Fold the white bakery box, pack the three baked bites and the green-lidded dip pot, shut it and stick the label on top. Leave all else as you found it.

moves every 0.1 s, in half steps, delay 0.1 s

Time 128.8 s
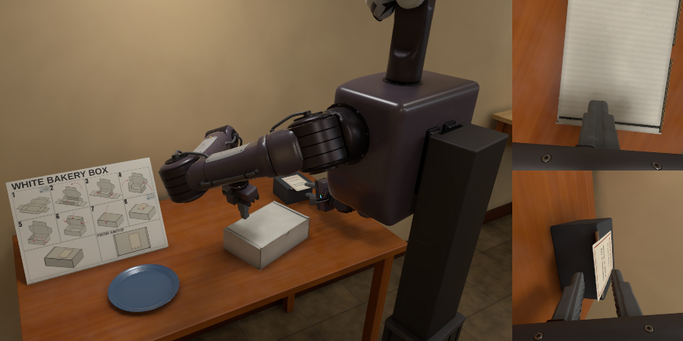C526 R552694613451526583487403523030e634620571 L495681543516597518576500435000e465605459

hold
L499500499
hold
hold
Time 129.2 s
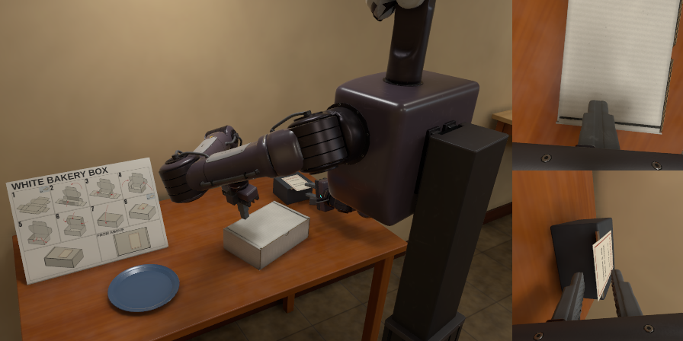C526 R552694613451526583487403523030e634620571 L495682543516597518576500435000e465605459

R487504515
R474508531
R471506534
R478502529500498500470
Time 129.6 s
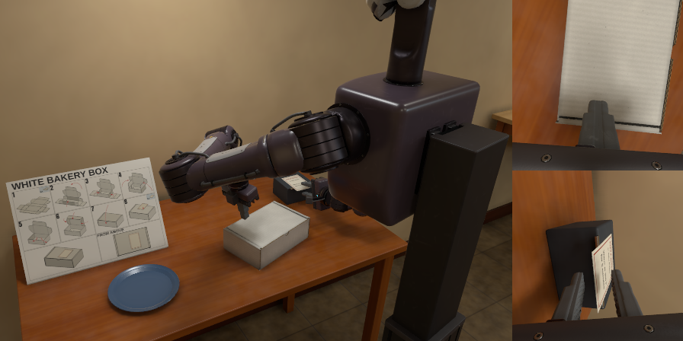C526 R547695619451526583487403523030e631621571 L495682543516597518576500435000e465605459

R488500520
R496498507500500500500
R501488496
R506478489
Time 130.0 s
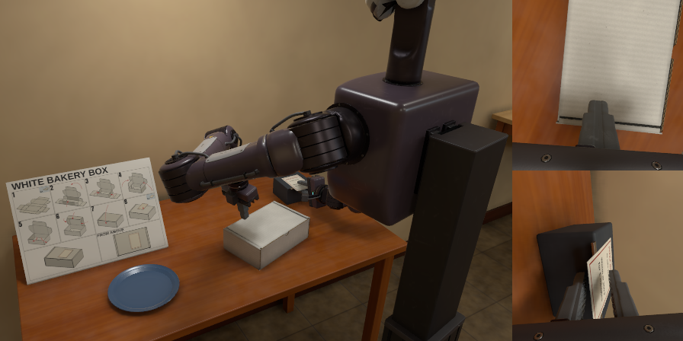C526 R546695622451526583487403522012e630620571 L495682543516597518576500435000e465605459

R509464483
R512440478
R516420468e528464517
R516414468e527462516
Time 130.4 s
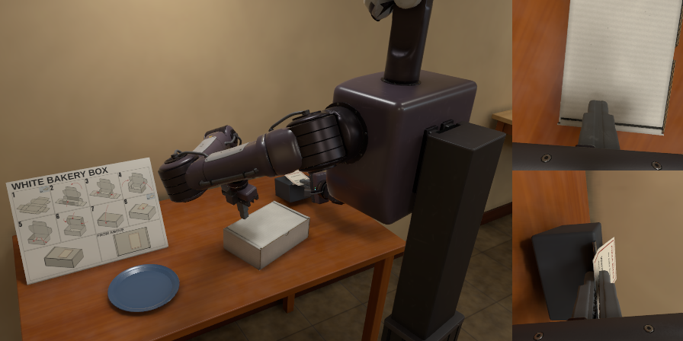C526 R548686618451528583486404524003e636615574 L495682543516597518576500435000e465605459

R510440479
R502472490
hold
R499510501
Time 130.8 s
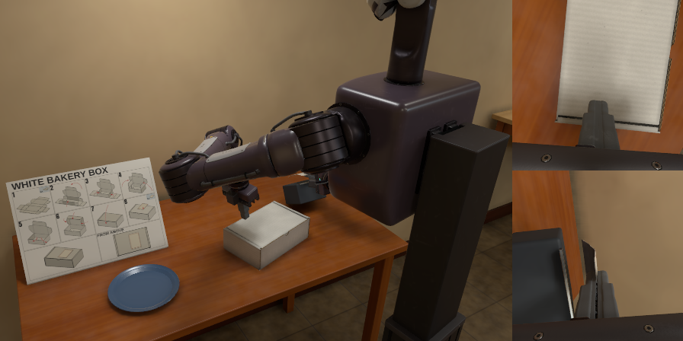C526 R549678615451526583487403522000e639612575 L495681542516597519576500435000e465605459

hold
hold
hold
hold
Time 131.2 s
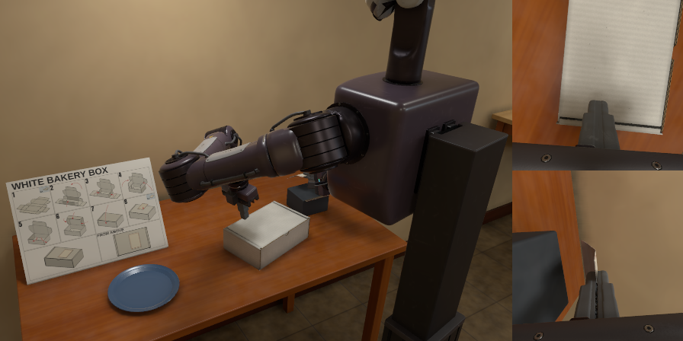C526 R549679616451526583487403522000e638612575 L495682543516597518576500435000e465605459

R500498494
R500498494
hold
hold
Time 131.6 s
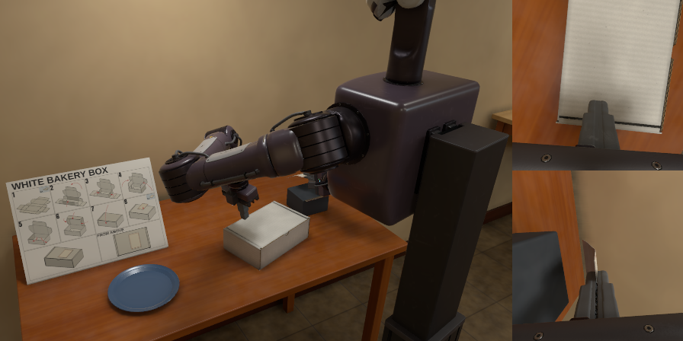C526 R549679615451526583487403522000e638612575 L495682543516597518576500435000e465605459

hold
R485496442500478500500
R469494388500456500500
R461494371500458500500e500502500
R454494375501470501500e476518498
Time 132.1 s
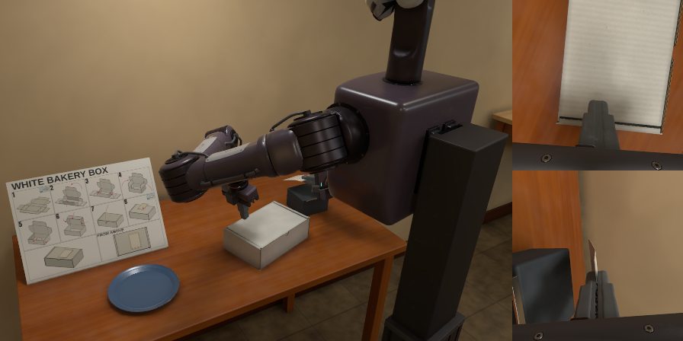C526 R545678600436526572483404520000e640612574 L495682543516597518576500435000e465605459

R444492382501484501500e466548480
R438494387e472576452
R437494389e477590430
R439492389e477592413
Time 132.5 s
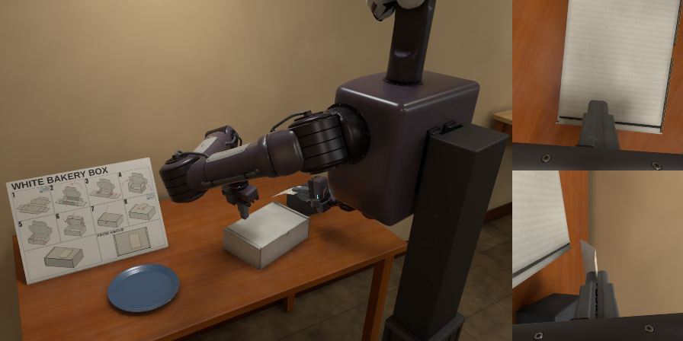C526 R532677574428526565481403518000e634627565 L495682543516597518576500435000e465605459

R441492390e476586401
R445498400e477574394
R465514442e490548421
R485530484e502522456 L503500503
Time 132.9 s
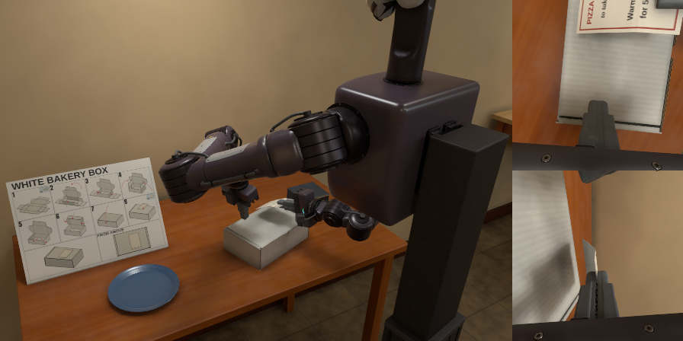C526 R520677552429526565481403518000e630642544 L495682542516597518576500435000e465605459

R497530503e503508483 L514502526496502504500e511492543
R503522503 L526506547491502508500e522482580
R506520500 L532508556489502511500e533474597
R510522496 L530510554489502511500e541470600
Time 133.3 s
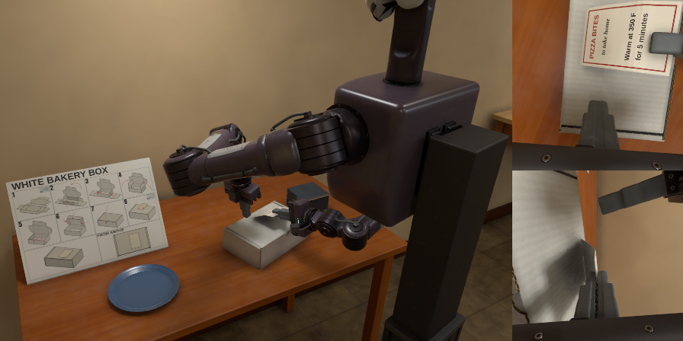C526 R519683552429526565481403517000e630644540 L498683549512598514575500434000e469601473

R510522490 L530514551490502510500e548480587
R511522489 L533518546493502507500
R510522490 L538526539494502506500
R507520490 L536532532497500506500
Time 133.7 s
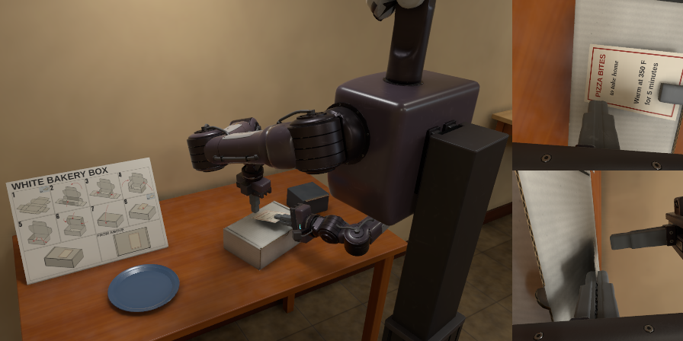C526 R521688551428526565481403517000e630644539 L505687561506600507574500433000e481599490

L522530517
L507524504
R500498497 L500518497500500500500
L500510497
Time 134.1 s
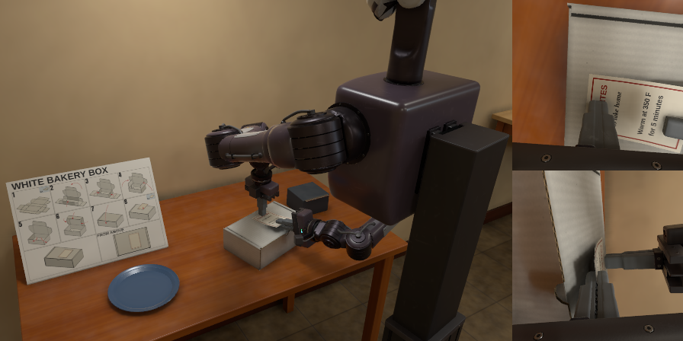C526 R522690550428525565481403517000e630645538 L509693564504600505574500433000e486602494

L500506497
hold
hold
R501496499500500500514
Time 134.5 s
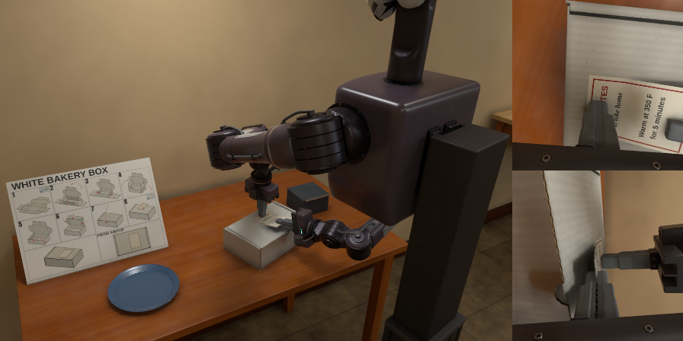C526 R522690550428525565481403517000e630645538 L509694564504600505574500433000e486602494

R501494499
R501492499
R503492497
R506492494
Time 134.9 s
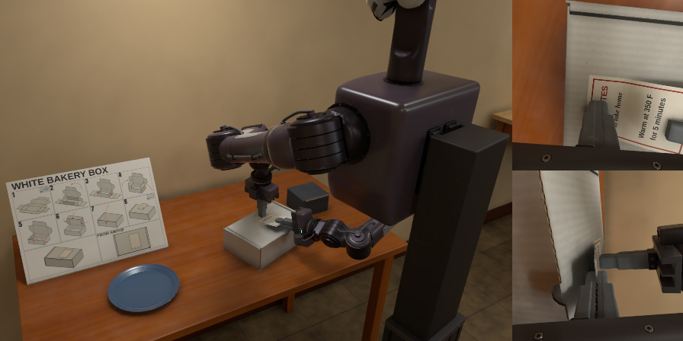C526 R521689550428526565481403518011e631644538 L509694564504600505574500433000e486602494

R511494489
R534494467e533504474
R557496447500500500486e562504446
R566506450e566498442
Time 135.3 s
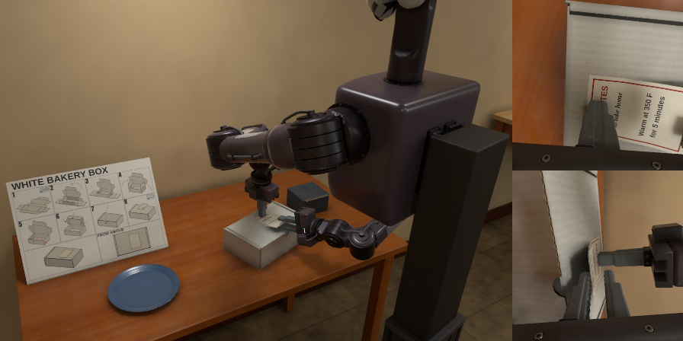C526 R527688545428526565481403518014e638645532 L509694564505600505574500433000e486602494

R557522467e547494460
R527546490
R497560508
R481544515
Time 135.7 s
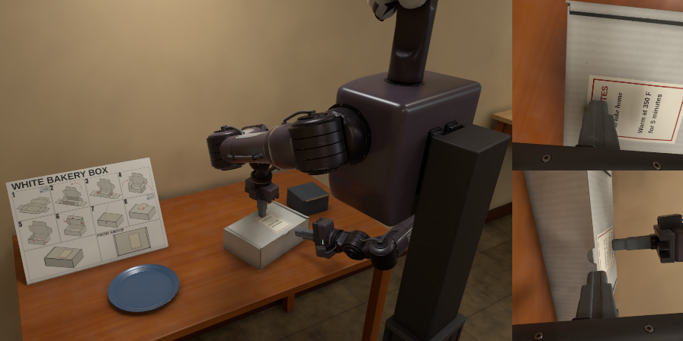C526 R536695540428525565481403517000e642645526 L509694564504600505574500433000e486602494

R480518514 L501504496
R489504508 L513504485
R497500503 L527506474
L540506461
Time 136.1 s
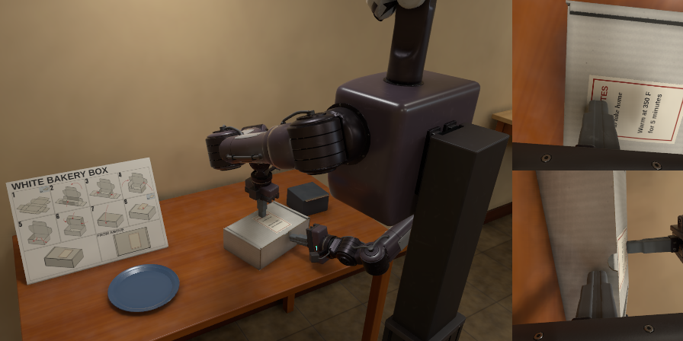C526 R533700543428526565481403518000e640646525 L510694563504600506574501433000e485603492

L549506453
L550506451
L549506453
L546506455
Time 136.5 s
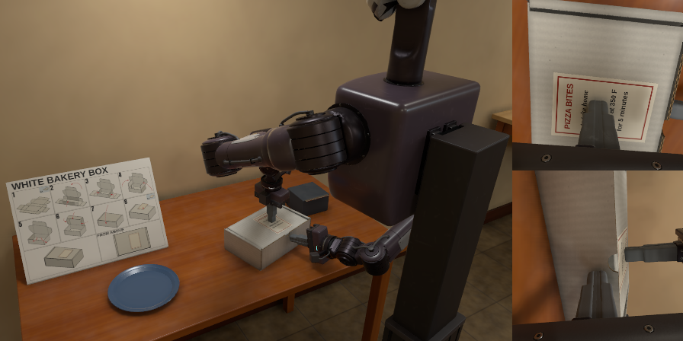C526 R533700543428526565481403518000e640646525 L519694555504600506574501433000e483606488

L540506461
L526506472
L513504485
hold
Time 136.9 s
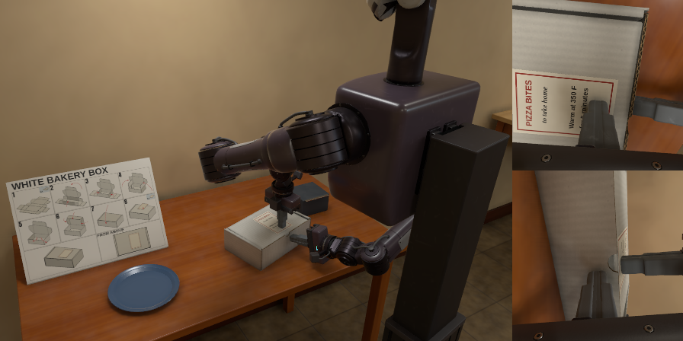C526 R533700543428526565481403518000e640646526 L526694549503600506574502433000e482607487

hold
R522488479 L503480494e491470511
R544480465497502500540 L499458490499500499540e480442514
R560482490483516508540 L476448473503498497540e456434487
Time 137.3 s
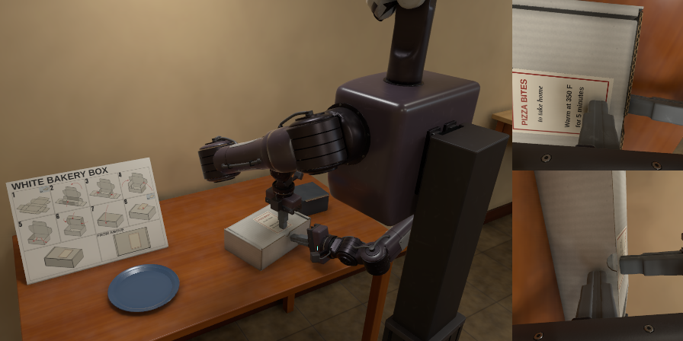C526 R536698540429526565481403518000e644645525 L526692549504600505574501433000e480601488

R565486529466532516540e547484479 L454458447504498496540e438452448
R563488548459540521540e550482479 L440462433503498494540
R563490550459540521540 L439464431503498494540
R560492550457540519527 L439466434504496496533
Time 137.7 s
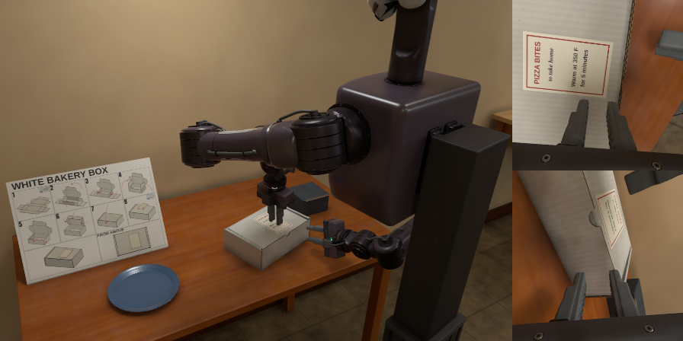C526 R550695547441536573500410544041e654641522 L516682537507599508575500434035e467593473

R559492552457540519500 L439468437504496496500
R552496553459540521500 L439472437
R543502556459540521500 L437476435499496499500
R535508558457540519500 L434480435e481472415
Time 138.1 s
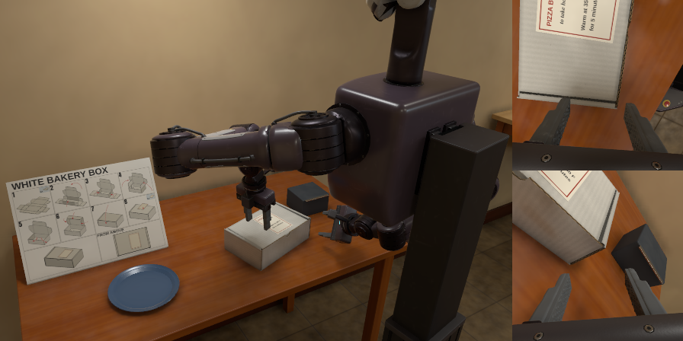C526 R562694558457552574530431566060e661636524 L502676523509599511577500436060e459589452

R526512561457540519500 L433484434500496500500
R515516564457540522500 L432484435500494500500
R508518565457540522500 L439486440
R505520565457538519500 L462490464
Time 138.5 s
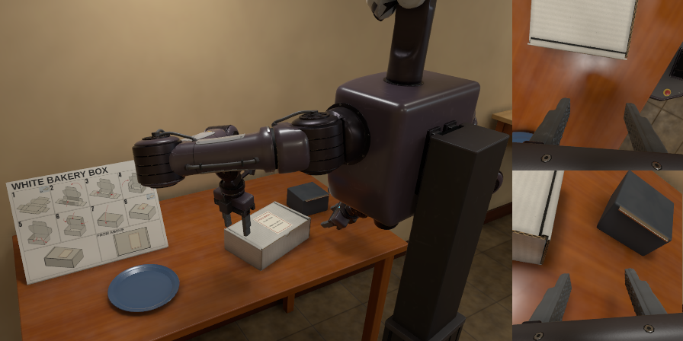C526 R566698573469570565559461570060e663633529 L487672509509599511579499439060e458584433

R501520564460536519500 L489496486
R499522562460536519500
R501522564460538519500 L503500500
R496526554470526512500 L503500500500498500500
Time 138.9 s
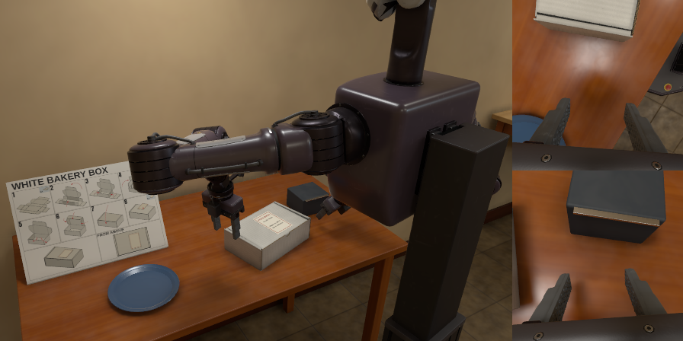C526 R566702587475583549582491557060e658639521 L484671506509599511579499439060e458583430

R484530544487510507500
R484522527
R494508511
hold
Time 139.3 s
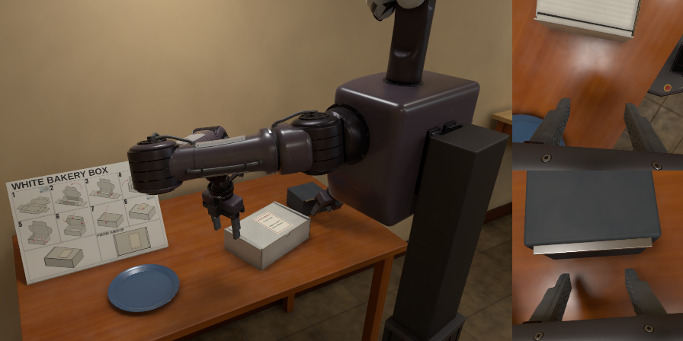C526 R563708596475587543586500550060e650643520 L484672506509599511580499440060e458583431

L503498497
hold
hold
hold
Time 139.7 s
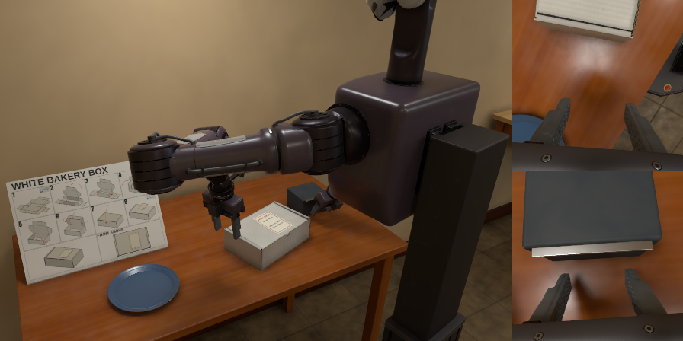C526 R563708595474586543586500551060e650643520 L484672506509599511580499440060e458583430

R500500503
hold
hold
R501498501
R494500511
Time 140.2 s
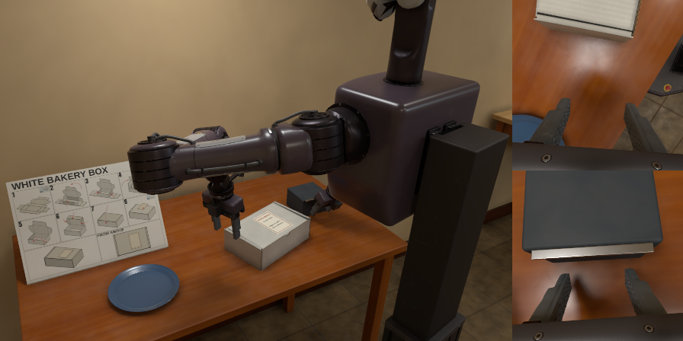C526 R563708596474586543586500551060e650643521 L484672506509599511580499440060e458583430

R487502524
R484502527
R485500528
R478494541
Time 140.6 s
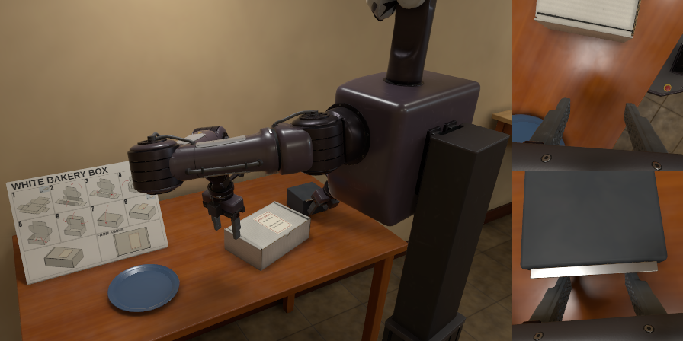C526 R561709600475587543586500550060e645645523 L484672506509599511580499440060e458583431

R469492558
R464492569
R462494570
R464492566
